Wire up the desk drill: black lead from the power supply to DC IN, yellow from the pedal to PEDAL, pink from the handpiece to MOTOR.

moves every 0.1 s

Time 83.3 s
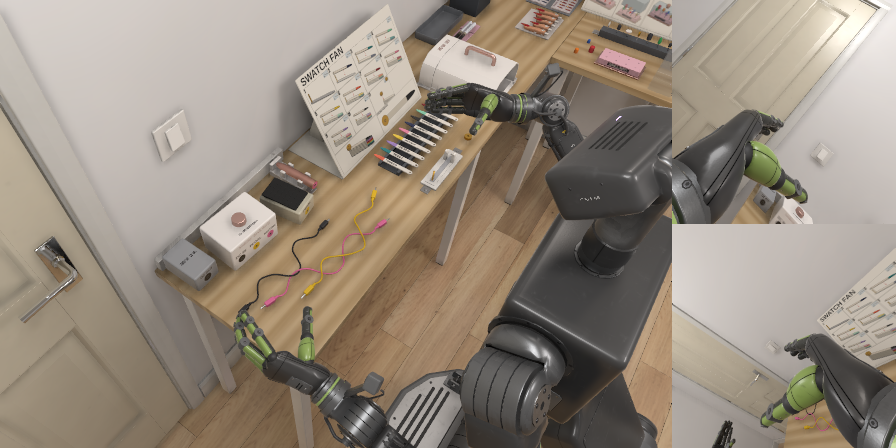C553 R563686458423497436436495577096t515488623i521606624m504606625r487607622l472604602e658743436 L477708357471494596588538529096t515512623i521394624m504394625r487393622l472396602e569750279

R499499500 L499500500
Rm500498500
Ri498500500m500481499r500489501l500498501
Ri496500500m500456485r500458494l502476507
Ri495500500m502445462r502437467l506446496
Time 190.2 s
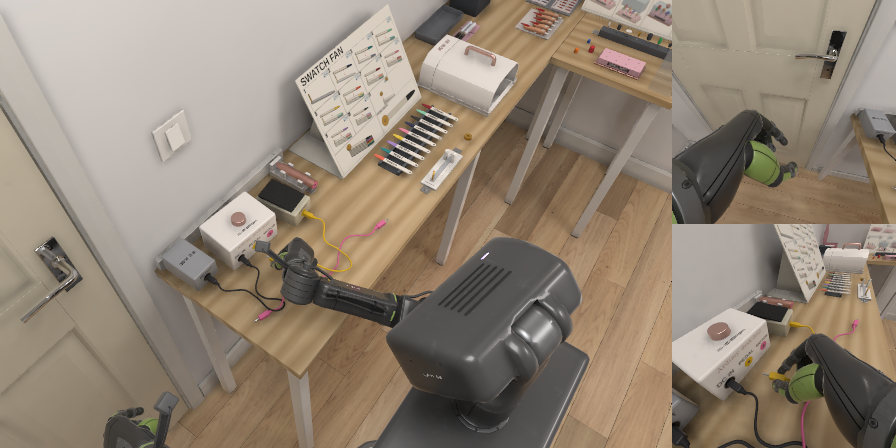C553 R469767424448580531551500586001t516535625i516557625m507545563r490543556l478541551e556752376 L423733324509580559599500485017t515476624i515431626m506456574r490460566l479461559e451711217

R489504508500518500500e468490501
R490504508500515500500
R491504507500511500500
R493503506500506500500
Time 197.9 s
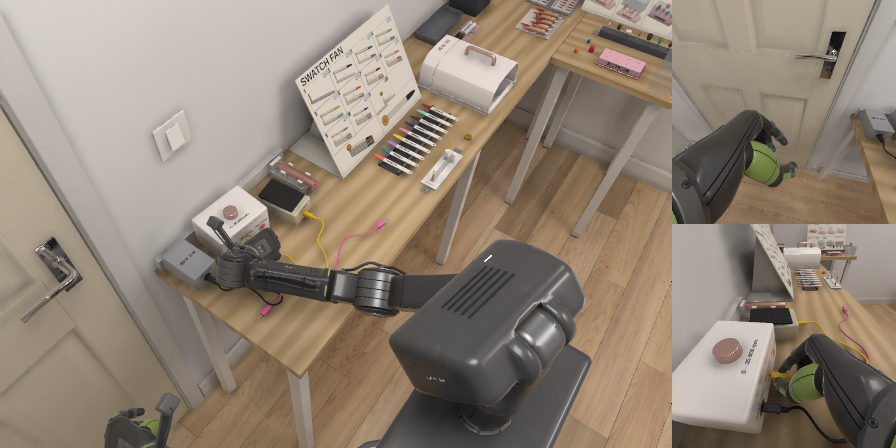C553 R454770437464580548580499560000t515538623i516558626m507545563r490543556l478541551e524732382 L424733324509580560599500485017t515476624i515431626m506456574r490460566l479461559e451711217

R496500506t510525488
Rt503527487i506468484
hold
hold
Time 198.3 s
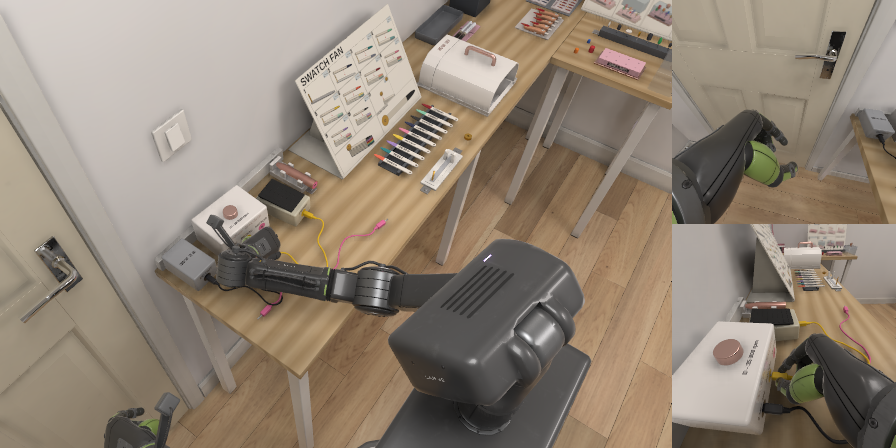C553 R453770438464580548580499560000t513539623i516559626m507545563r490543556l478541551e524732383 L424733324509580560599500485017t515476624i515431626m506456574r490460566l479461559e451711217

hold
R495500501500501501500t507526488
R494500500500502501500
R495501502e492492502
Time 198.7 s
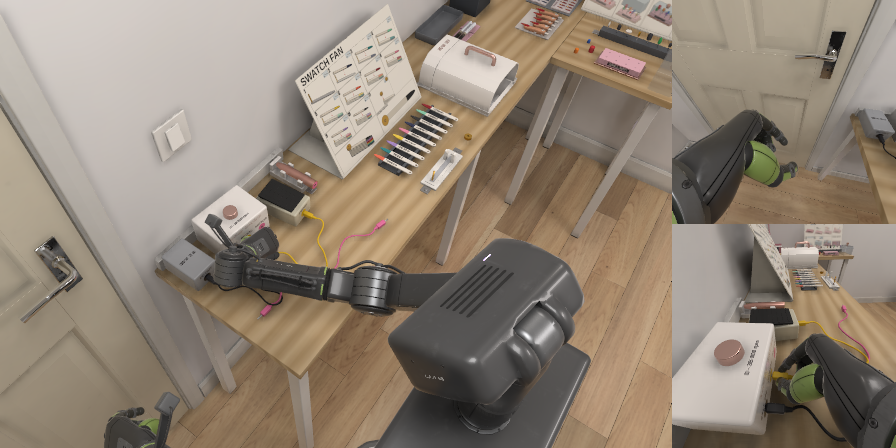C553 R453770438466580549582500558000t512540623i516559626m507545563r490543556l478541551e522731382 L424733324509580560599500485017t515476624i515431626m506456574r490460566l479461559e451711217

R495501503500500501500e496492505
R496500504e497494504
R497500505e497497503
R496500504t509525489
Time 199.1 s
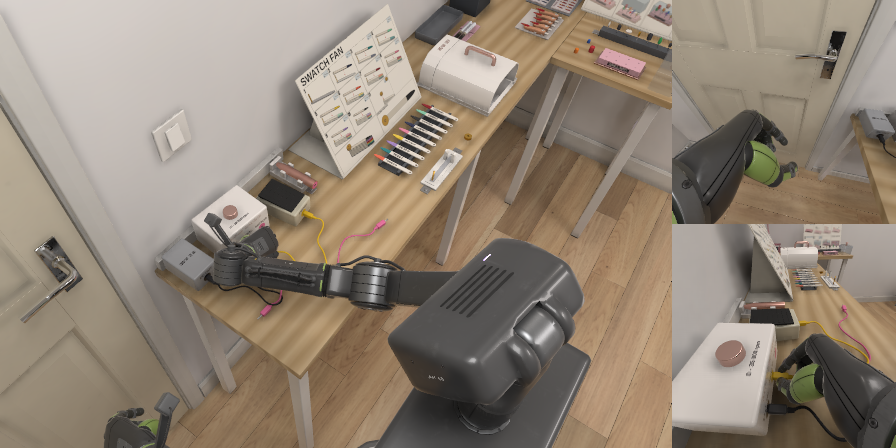C553 R453770438466580549582500558000t512540623i516559626m507545563r490543556l478541551e522729384 L424733324509580560599500485017t515476624i515431626m506456574r490460566l479461559e451711217

R496500502
R495500501
hold
hold
hold
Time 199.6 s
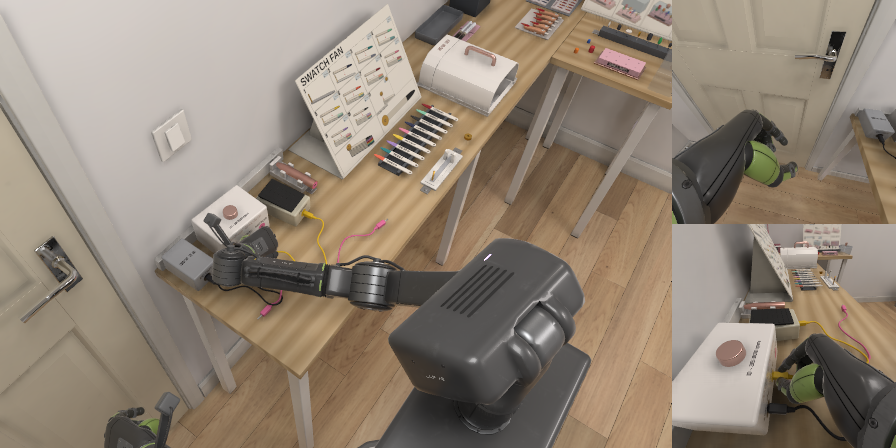C553 R452770438466580549582500557000t512540623i516560626m507545563r490543556l478541551e521729384 L424733324509580560599500485017t515476624i515431626m506456574r490460566l479461559e451711217

R498500502500496501500
R500500503500492501500t510525488
R502499503500489501500
R504499502500488501500
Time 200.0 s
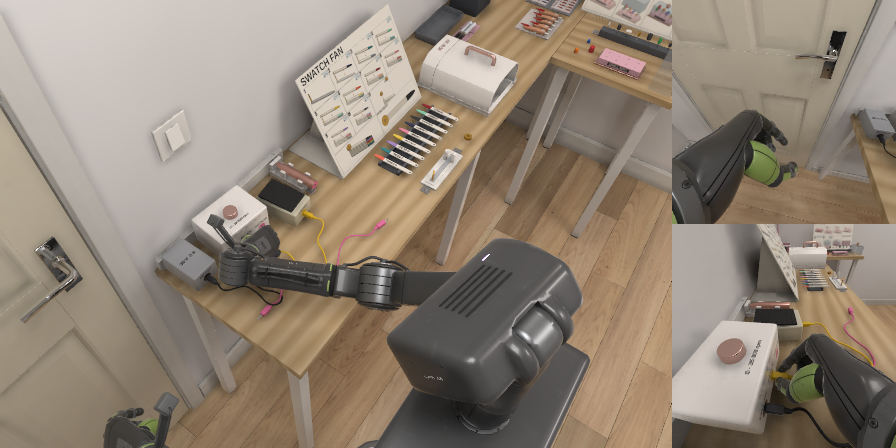C553 R453770438461580546576500565000t514539623i516559626m507545563r490543556l478541551e527733386 L423733324509580560599500485017t515476624i515431626m506456574r490460566l479461559e451711217

R504499501500492500500
hold
hold
hold
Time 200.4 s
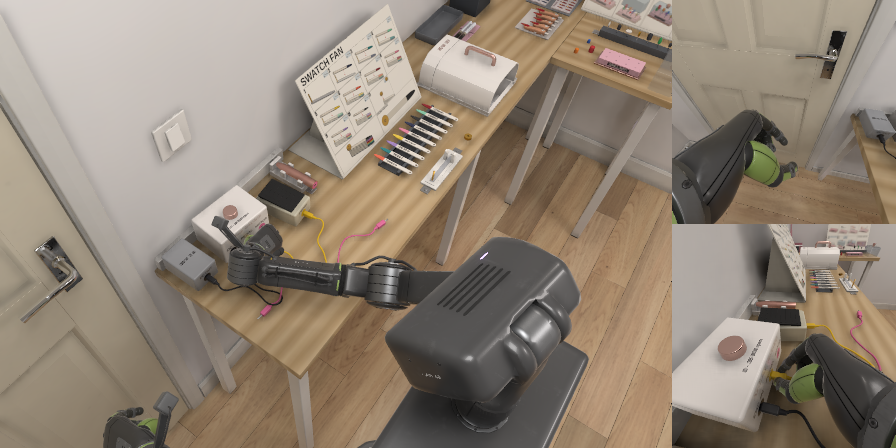C553 R454770438458580543572500570000t516538623i517558626m507545563r490543556l478541551e530735387 L423733324509580559599500485017t515476624i515431626m506456574r490460566l479461559e451711217

Rt503514495i502483494
Rt499500500i500499500
Rt500498500i500502500
Rt500496500i500504500
Rt501491500i500510499m500500502r500499502l500499501
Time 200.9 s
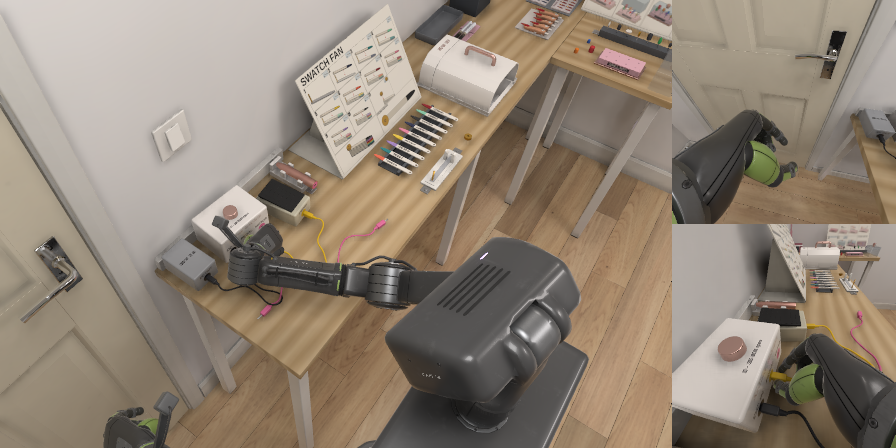C553 R454770438458580543572500570004t515534624i516562626m507545563r490543556l478541551e531735387 L423733324509580559599500485017t515476624i515431626m506456574r490460566l479461559e451711217

Rt501489500i499509499m500497504r500498504l501497503
Rt500493500i499505499m500499507r500499503l501498505
Ri499500500m499500506r500499506
R502497500m499501506
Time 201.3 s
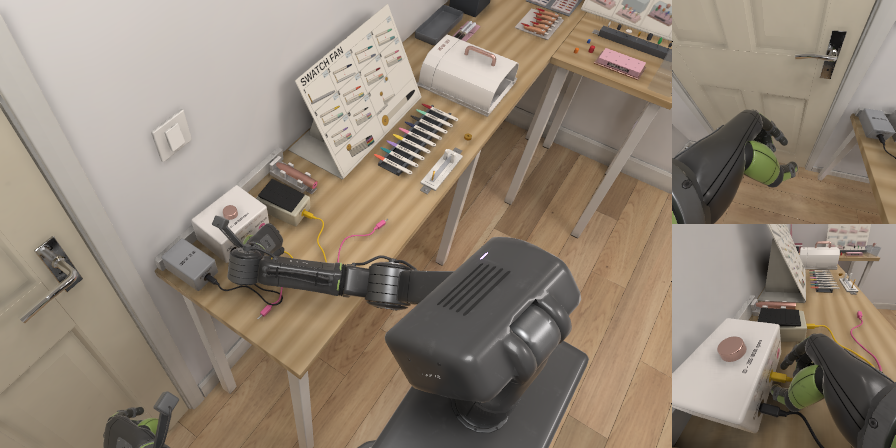C553 R454770439458580543572500570015t515526624i515568625m506543570r490541562l479539556e531735387 L423733324509580559599500485017t515476624i515431626m506456574r490460566l479461559e451711217

R502495499m500500502r500499505l500500502
R505490497t500499501i500501500m500500502r500500502l500500502
R510483493m500500502r500500502
R514477491500498501500l501500502
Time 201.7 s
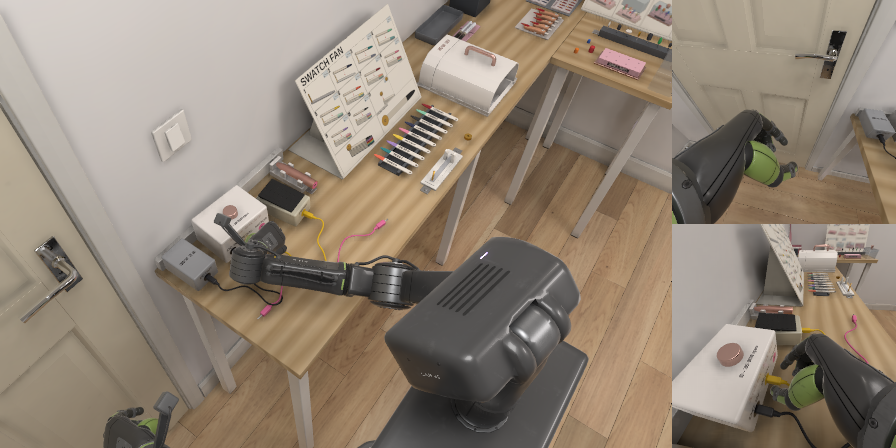C553 R456764436458580543571500570017t515525625i515569626m506543573r490541565l478539558e532736388 L423733324509580559599500485017t515476624i515431626m506456574r490460566l479461559e451711217

R518475489500495501500m500500502
R519477489500490500500
R519481489500486500500l500500501e529507515
R519484490500483500500
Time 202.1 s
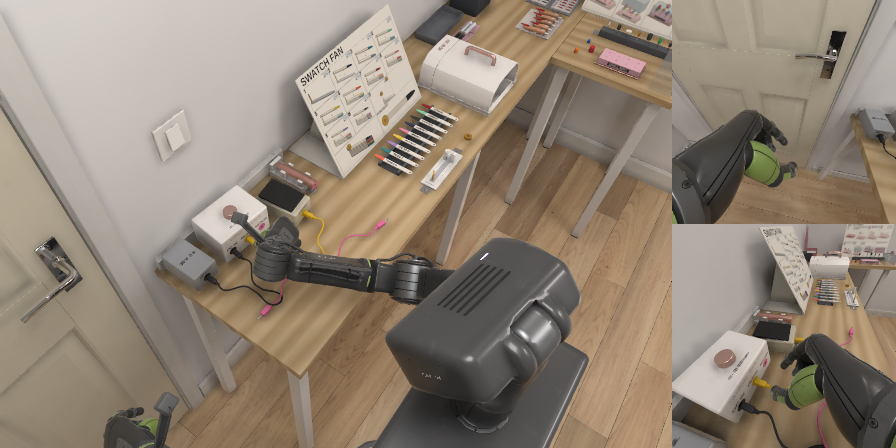C553 R464755431451580535559500581017t515525625i515569626m506543574r490540566l479539559e543740392 L423733324509580559599500485017t515476624i515431626m506456574r490460566l479461559e451711217

R519485490500481499500
R518485490500481500500
R517485490500481500500
R517486491500481500500
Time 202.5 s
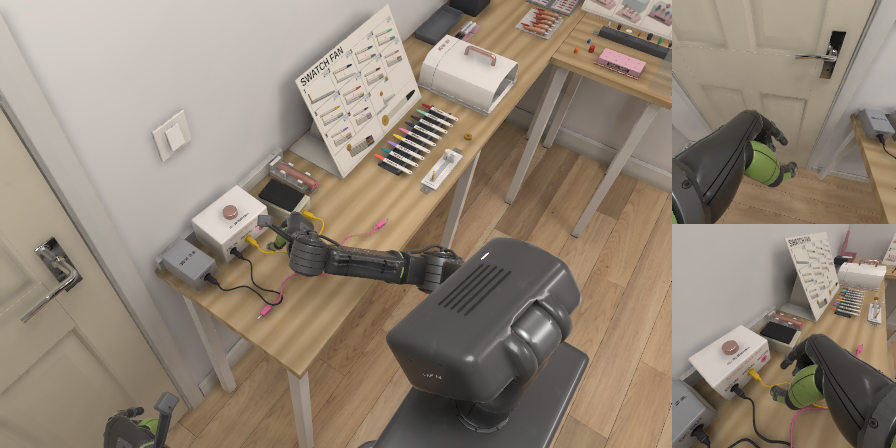C553 R471749426443580520533500594017t515525625i515569626m506543574r490540566l479539560e558741398 L423733324509580560599500485017t515476624i515431626m506456574r490460566l479461559e451711217

R518485491500480500500e535493516
R518485491500480500500e535490517
R518485491499480500500e534489515
R517486491499481500500e534487514
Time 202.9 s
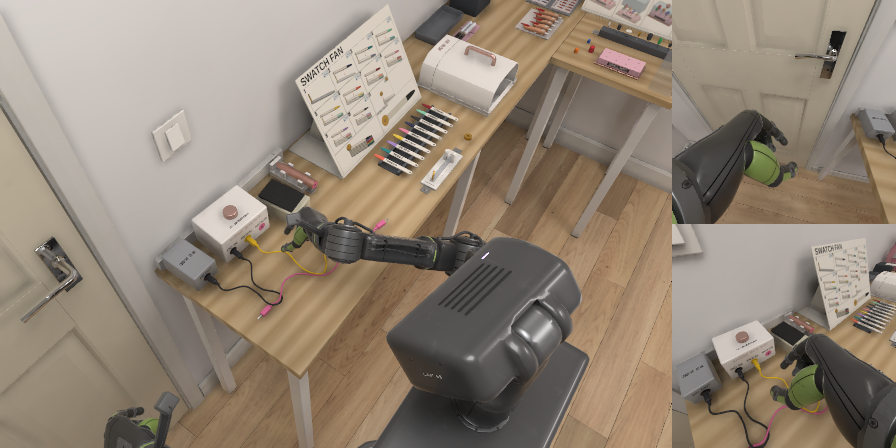C553 R478743421440580502504500600017t515525625i515569626m506543574r490540566l479539560e573738404 L423733324509580559599500485017t515476624i515431626m506456574r490460566l479461559e451711217

R517485491500481501500
R517485491500480500500
R517485490500480500500
R516486491500481500500
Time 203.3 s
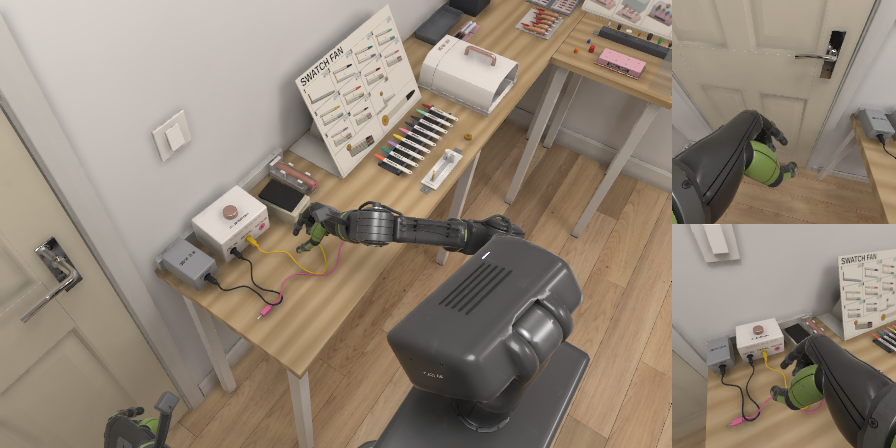C553 R485737416442580485475500597017t515525625i515570626m506543574r490540566l479539560e588730410 L423733324509580559599500485017t515476624i515431626m506456574r490460566l479461559e451711217

R515487492499483500500
R512489493499486500500
R508492495500491501500
R504495497500495501500
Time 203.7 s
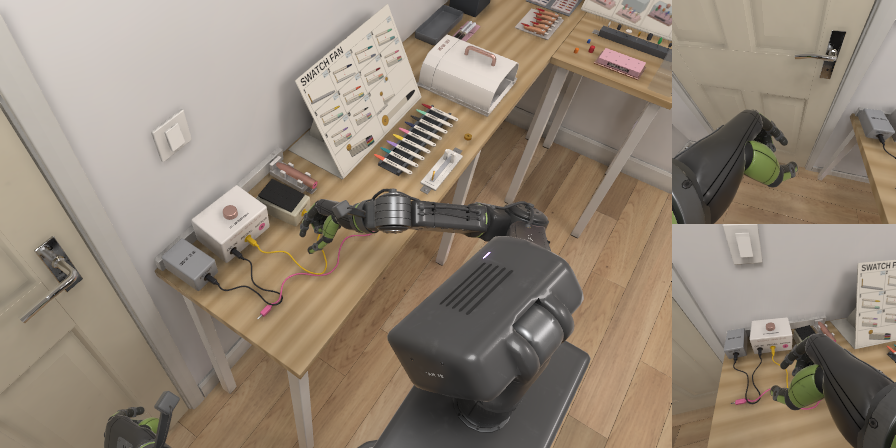C553 R489734413445580475458500591017t515525625i515570626m506543574r490540566l479539560e598722413 L424733324509580559599500485017t515476624i515431626m506456574r490460566l479461559e451711217

R502497498
hold
R501499500500500500500
hold
B500499500
B500494500
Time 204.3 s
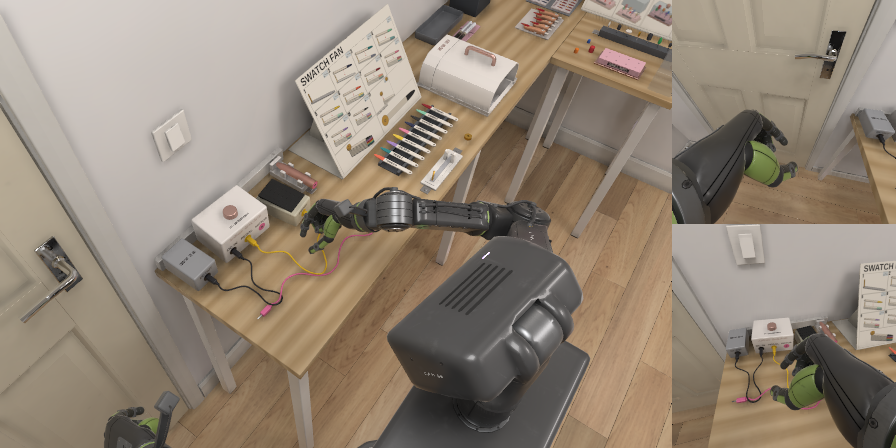C553 R490733413445580474457500590017t515525625i515570626m506543574r490540566l479539560e599721413 L423733325509580559599500485017t515476624i515431626m506456574r490460566l479461559e451711217

B499488500
B499481500
B499475500
B499469500
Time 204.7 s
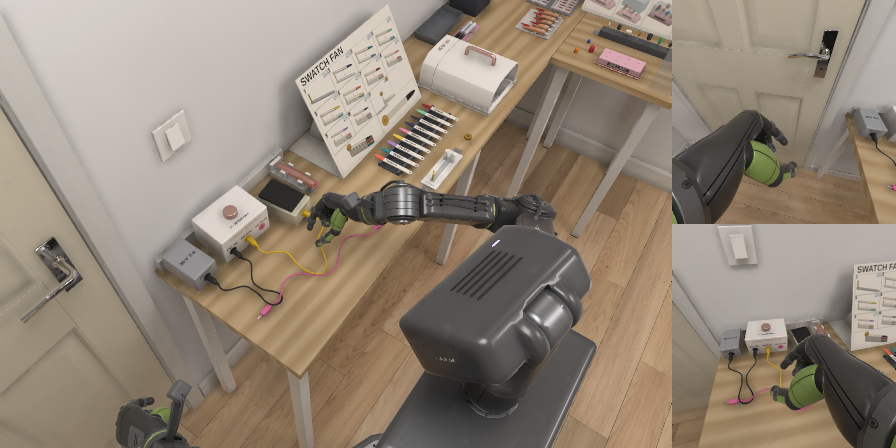C553 R494733419445580474457500590017t515525625i515570626m506543574r490540566l479539560e604721419 L428733330509580560599500485017t515476624i515431626m506456574r490460566l479461559e456711223

B498464500
B498458499
B498453499
B498449500
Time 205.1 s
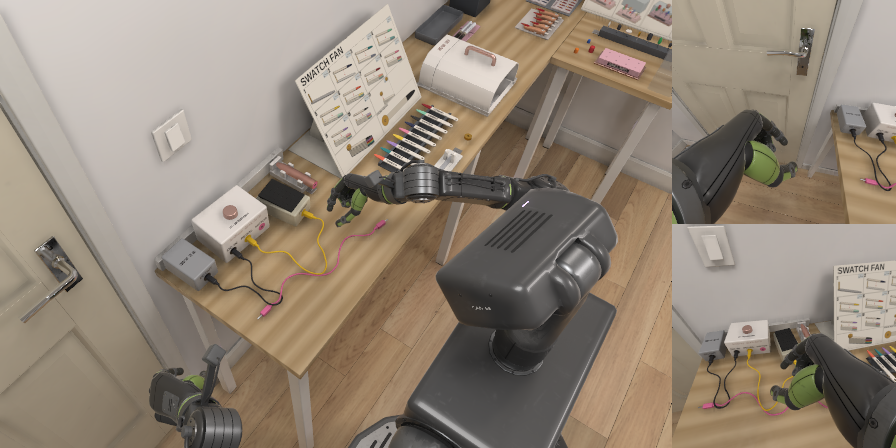C553 R506733432445580474458500591017t515525625i515570626m506543574r490540566l479539560e615721433 L439733344509580560599500485017t515476624i515431626m506456574r490460566l479461559e467711237

B497444500
B497441499
B497437499
B497435500
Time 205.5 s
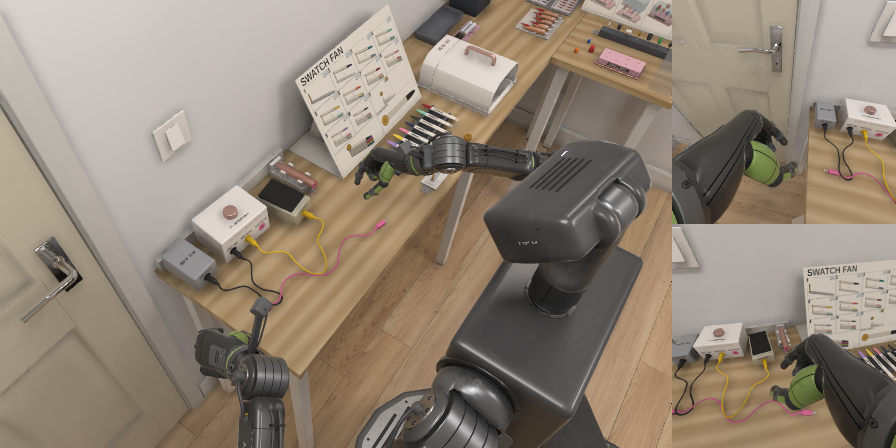C553 R522733452445580474458500591017t515525625i515570626m506543574r490540566l479539560e631721452 L456733364509580559599500485017t515476624i515431626m506456574r490460566l479461559e483711256

B497433500
B497432500
B497431499
B496430499
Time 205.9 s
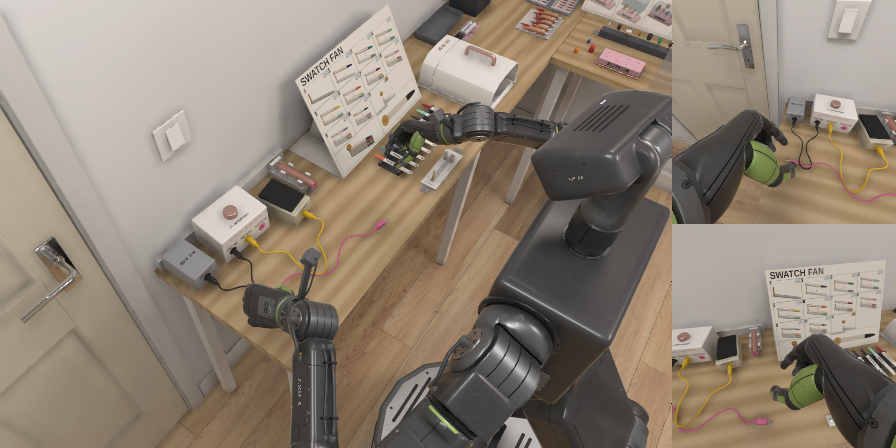C553 R541733475445580474458500591017t515525625i515570626m506543574r490540566l479539560e650721475 L474733387509580559599500485017t515476624i515431626m506456574r490460566l479461559e501711279

B496431500
B497432500
B497434499
B497436499
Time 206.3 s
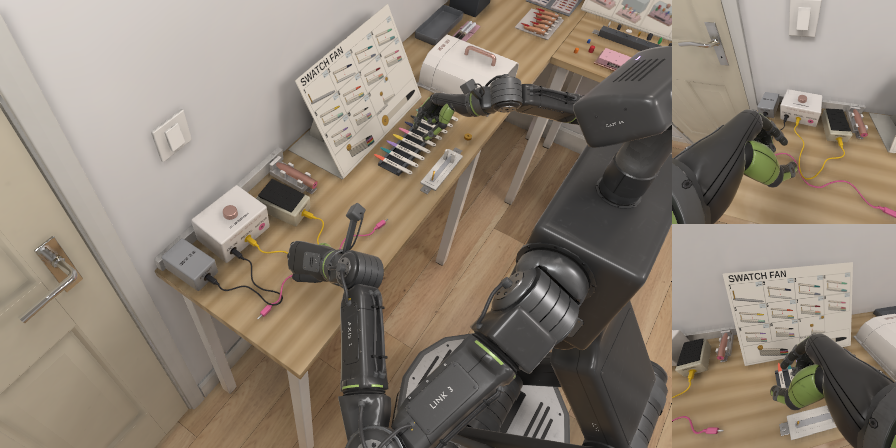C553 R560733498445580474458500591017t515525625i515570626m506543574r490540566l479539560e669721497 L494733410509580559599500485017t515476624i515431626m506456574r490460566l479461559e520711302

B497438500
B498442500
B498446500
B497450499
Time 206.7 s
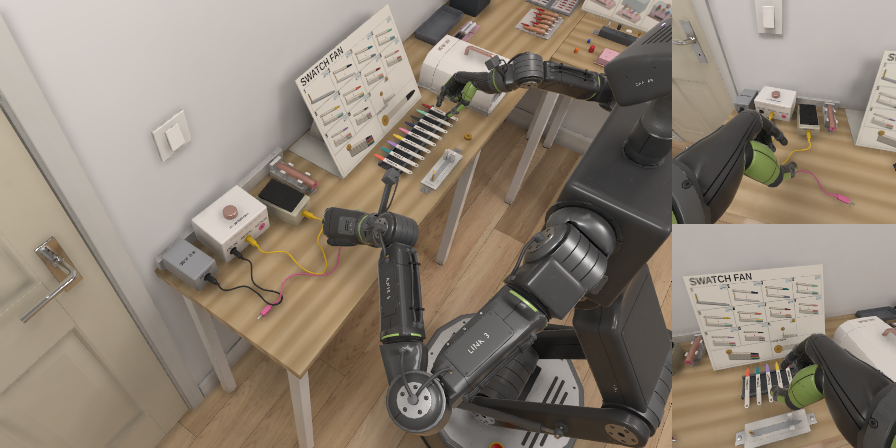C553 R576733518445579474458500591017t515525625i515570626m506543574r490540566l479539560e685721517 L510733430509580559599500485017t515476624i515431626m506456574r490460566l479461559e536711322

B497454499
B498460500
B499465500
B499471500
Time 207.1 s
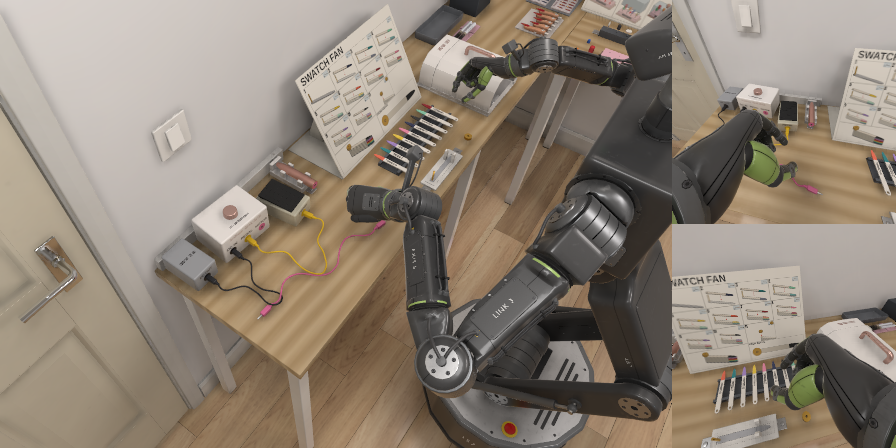C553 R588733532445580474458500591017t515525625i515570626m506543574r490540566l479539560e697721531 L522733444509580559599500484017t515476624i515431626m506456574r490460566l479461559e548711336

B499477500
B499483500
B499489500
hold
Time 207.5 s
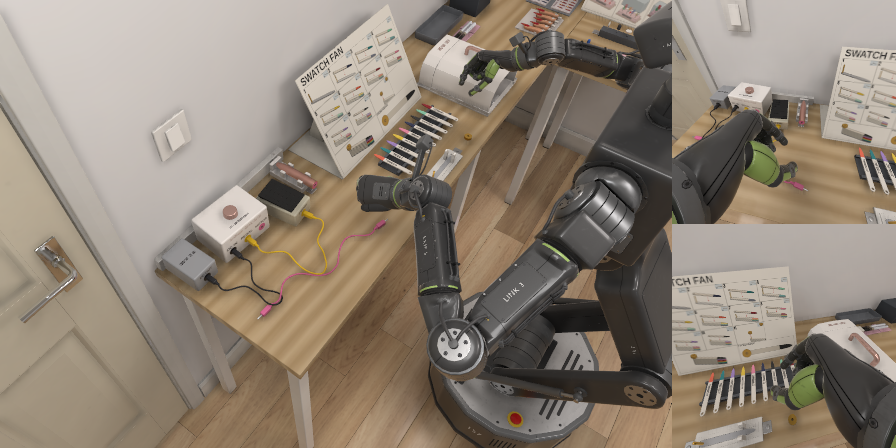C553 R593733538445580474458500591017t515525625i515570626m506543574r490540566l479539560e702721537 L526733450509580559599500484017t515476624i515431626m506456574r490460566l479461559e553711342

hold
hold
hold
hold
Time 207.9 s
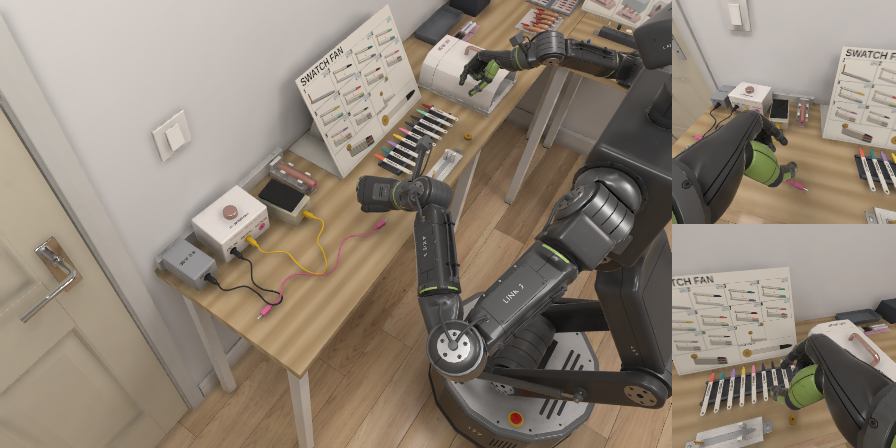C553 R593733538445580475458500591017t515525625i515570626m506543574r490540566l479539560e702721537 L526733449509580559599500484017t515476624i515431626m506456574r490460566l479461559e553711342

hold
L501502500500502500500
L500506499500504500500
L500511498500508500500
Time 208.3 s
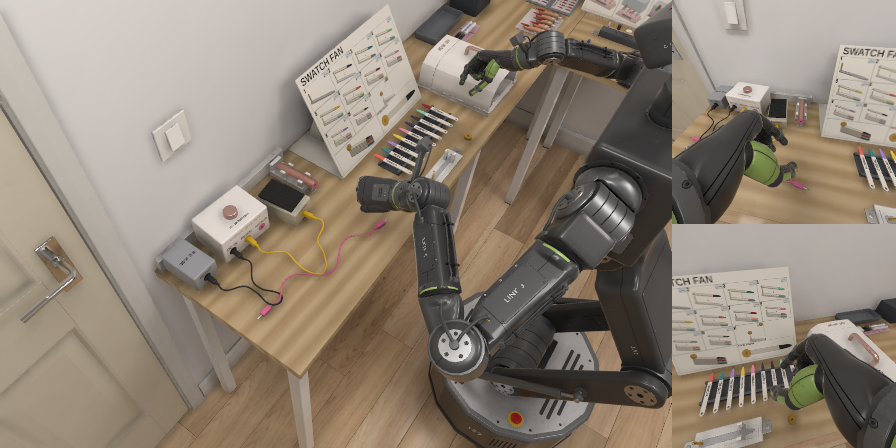C553 R593733538445580475458500591017t515525625i515570626m506543574r490540566l479539560e702721537 L526734450511580559598500482017t515476624i515431626m506456574r490460566l479461559e553710341

L500516498500512500500
L499521498500515500500
L499523498500516500500
L499524497500517500500
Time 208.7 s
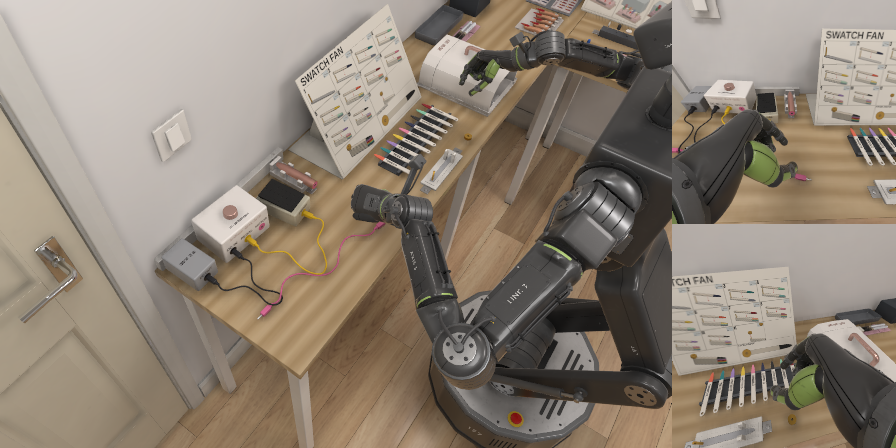C553 R593733538445580475458500591017t515525625i515570626m506543574r490540566l479539560e702721537 L526743449523580555592500462017t515476624i515431626m506456574r490460566l479461559e555707338

L499523498500517499500
L499522498500517500500
L499522498500517500500
L499522498500517500500
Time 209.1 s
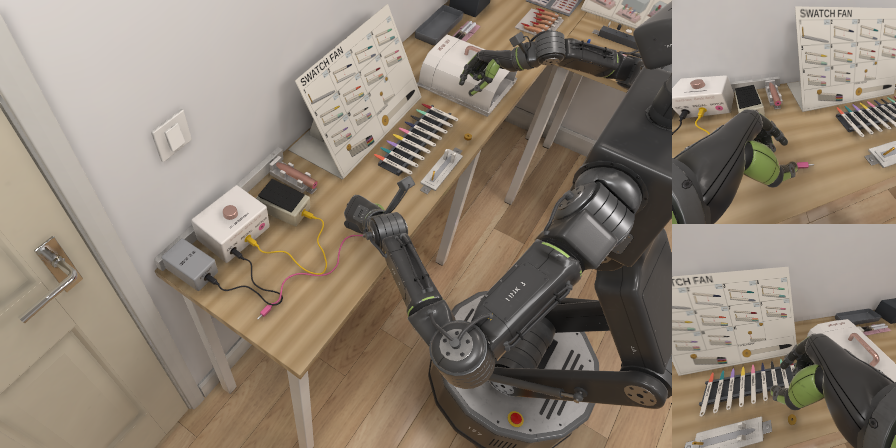C553 R593733538445580475458500591017t515525625i515570626m506543574r490540566l479539560e702721537 L526753448536580548580499440017t515476624i515431626m506456574r490460566l479461559e554707339

L499521499501516500500
L500518499500513500500
L500513499500509501500
L501507499500505501500
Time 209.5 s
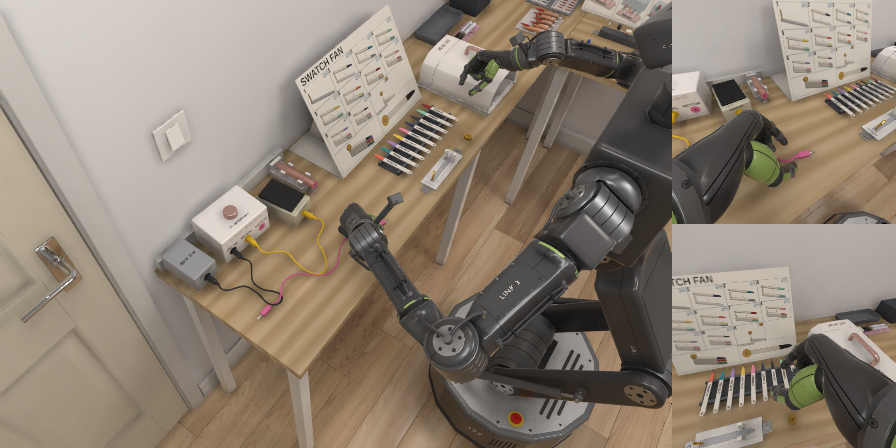C553 R593733538445580475458500591017t515525625i515570626m506543574r490540566l479539560e702721537 L525761447544580541568500427017t515476624i515431626m506456574r490460566l479461559e553711342

L502503499500502500500
L501501499500501500500
hold
hold
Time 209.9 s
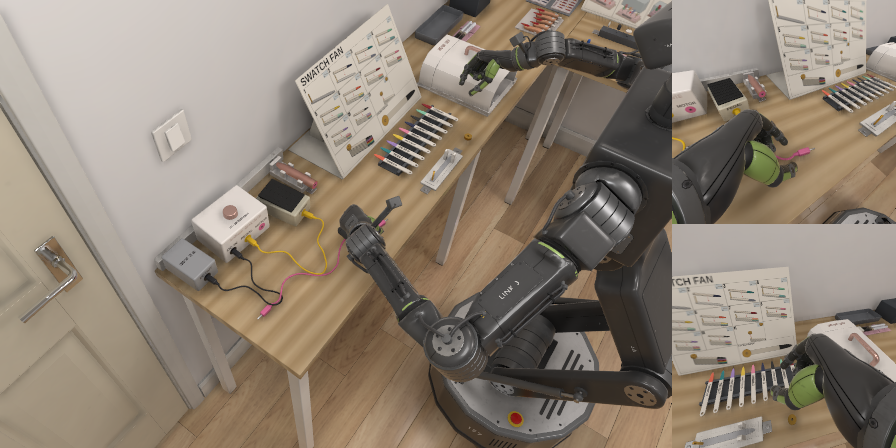C553 R593733538445580475458500591017t515525625i515570626m506543574r490540566l479539560e702721537 L525763447545580539565500424017t515476624i515431626m506456574r490460566l479461559e553712343

hold
L502501503
L504505507
L507511512
L509516516500499500500
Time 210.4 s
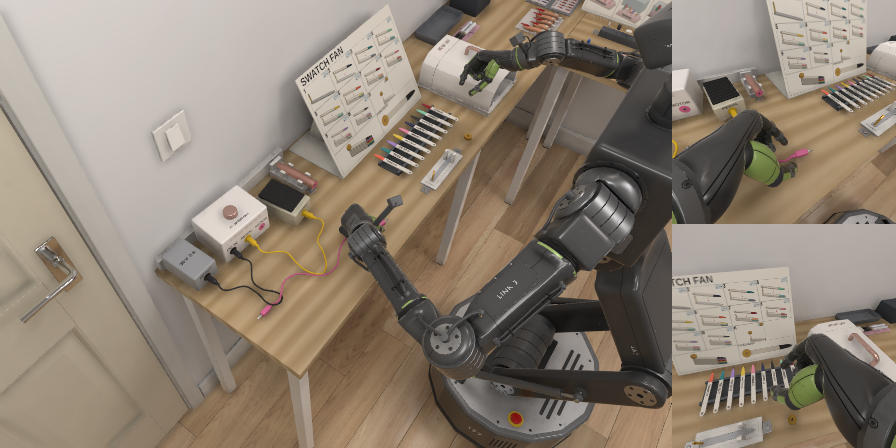C553 R593733538445580475458500591017t515525625i515570626m506543574r490540566l479539560e702721537 L527766450546580539565500424017t515476624i515431626m506456574r490460566l479461559e553715345

L509518516
L507517512
L506515507
L504511503
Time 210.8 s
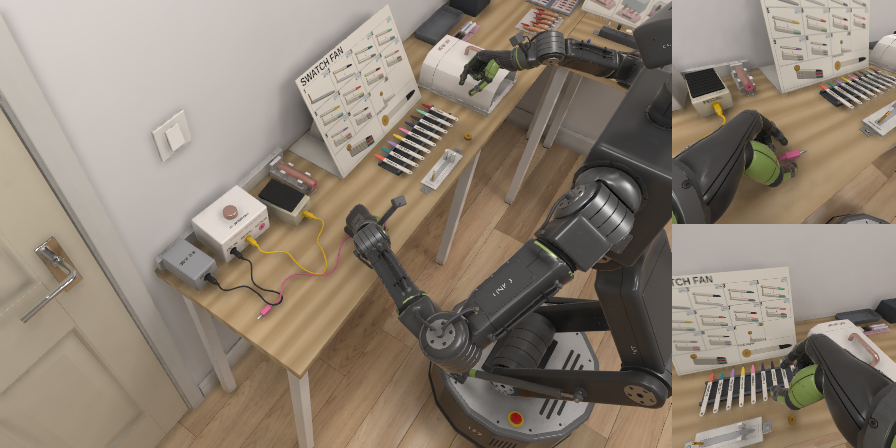C553 R593733538445580475458500591017t515525625i515570626m506543574r490540566l479539560e702721537 L530773456546580539566500425017t515476624i515431626m506456574r490460566l479461559e553720350

L502506501
L501503500
hold
Li499499500
L501501499500500500500i499498500
hold
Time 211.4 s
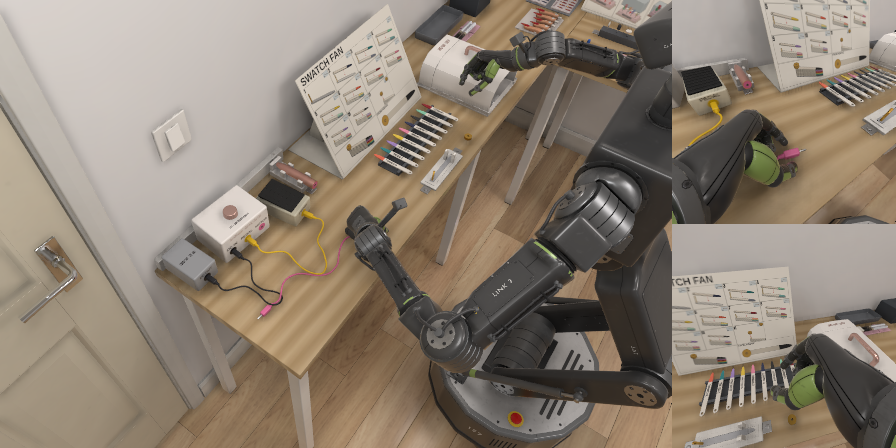C553 R593733538445580475458500591017t515525625i515570626m506543574r490540566l479539560e702721537 L530775456545580540566500425016t515476624i515432625m506456574r490460566l479461559e554721350

Lt499500500
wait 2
L502500499i499497500
hold
L502500500
Li499498500
Lt500495500i500504500
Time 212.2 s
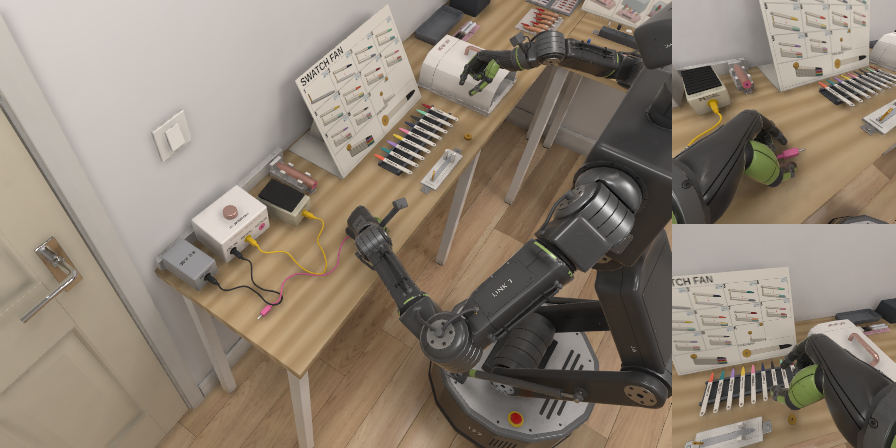C553 R593733538445580475458500591017t515525625i515570626m506543574r490540566l479539560e702721537 L530775456545580540566500425017t515475624i515430625m506456574r490460566l479461559e554721350

hold
hold
Lt500496500i500505500
Lt500496500i500505500
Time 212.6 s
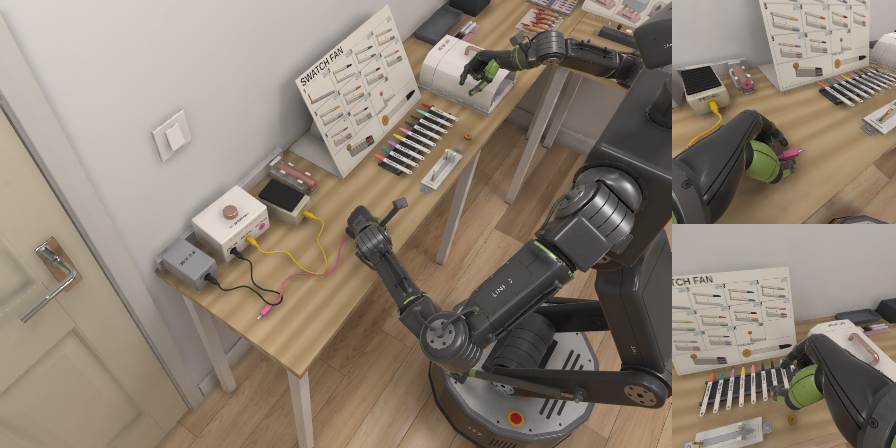C553 R593733538445580475458500591017t515525625i515570626m506543574r490540566l479539560e702721537 L530775456545580540566500425009t515470624i515434626m506457574r490460566l479461559e554721350

Li500505500
Lt499496500i500506500
Lt499496500i500506500
Lt500496500i501506500
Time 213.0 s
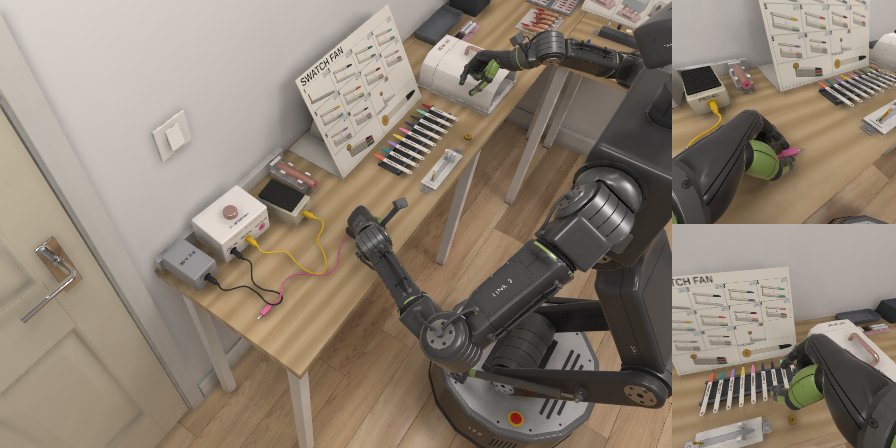C553 R593733538445580475458500591017t515525625i515570626m506543574r490540566l479539560e702721537 L530775456545580540566500425002t515466625i516440626m506457574r490460566l479461559e554721350

Lt500495500i501507500
Lt500497499i501505499
Lt500491497i501511496m500500498r500499498l500500499
Lt501484494i503516493m501500497r500500497l500500497
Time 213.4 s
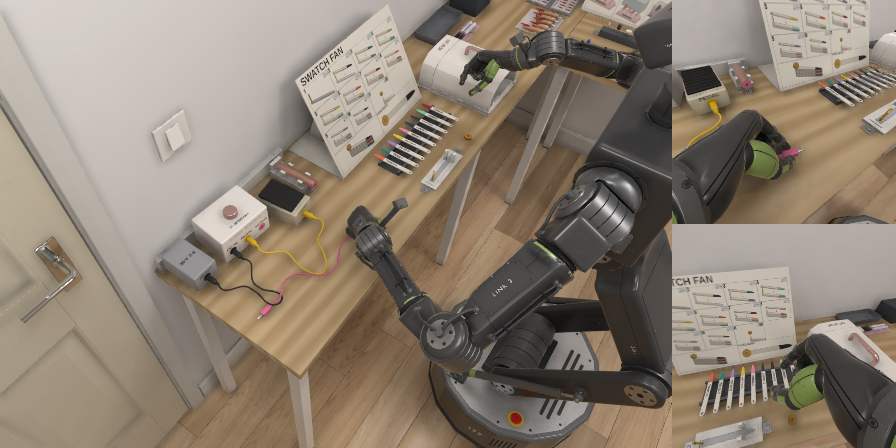C553 R593733538445580475458500591017t515525625i515570626m506543574r490540566l479539560e702721537 L530775456545580540566500425001t516465625i516442626m506456574r490460566l479461559e554721350

Lt501482493i503517492l501500497
Lt501481493i503517493m500500497r500500497
Lt501482494m500500497r500500497l501499498
Lm500500497l501499498
Lm500500497r500500497l500500498
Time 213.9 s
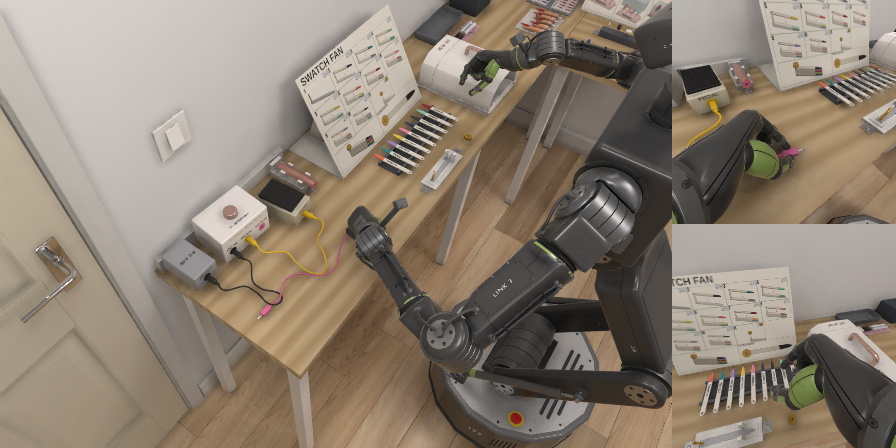C553 R593733538445580475458500591017t515525625i515570626m506543574r490540566l479539560e702721537 L530775456545580540566500425000t516464624i517443626m506456568r490460560l479460554e554721350

Lm500500497l500500498
L501498500
L502496500m500500497r500499498l500499498
L506492501t501485495i502516494m500500497r500499498
L512489501t501491497i501511497r500499498l500499498
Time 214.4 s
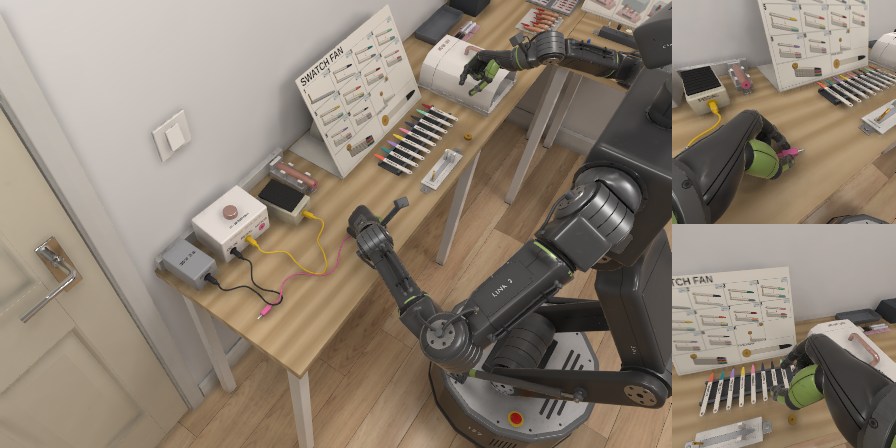C553 R593733538445580475458500591017t515525625i515570626m506543574r490540566l479539560e702721537 L531774457545580540566500425000t515464624i517442626m506456564r490459558l478459552e554721350

L518489502t501492498i500509498m500499498r500499499l500499499
L523491503i501509497m500499499r500498499e500495494
L527493504m500499500
L529495504
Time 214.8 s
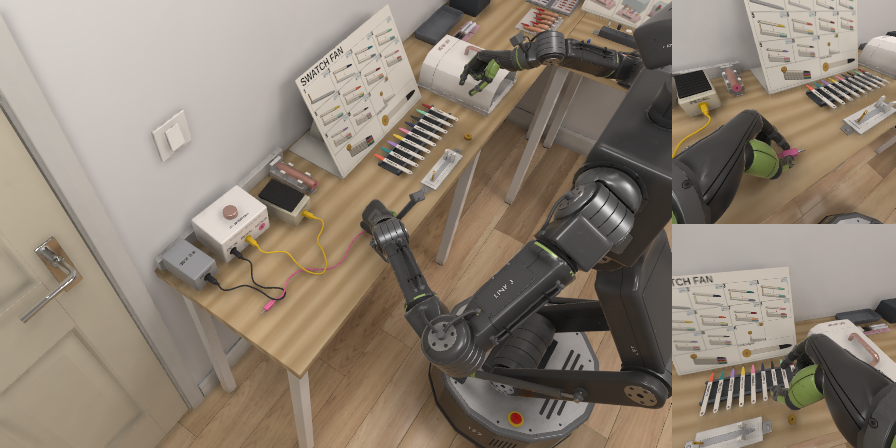C553 R593733538445580475458500591017t515525625i515570626m506543574r490540566l479539560e702721537 L540770458545580540566500425001t515465625i516442626m507455563r490458556l478458551e554719348

L531496504
L531496505
L529496505
L527497504
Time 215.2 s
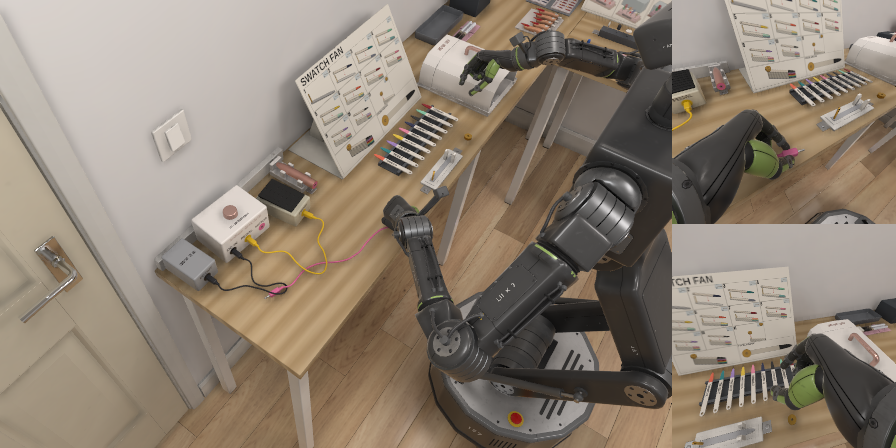C553 R593733538445580475458500591017t515525625i515570626m506543574r490540566l479539560e702721537 L553769460545580540566500425001t515465625i516442626m507455563r490457556l478458551e557723347

L521497502
L514498501
L508498501
L504499500
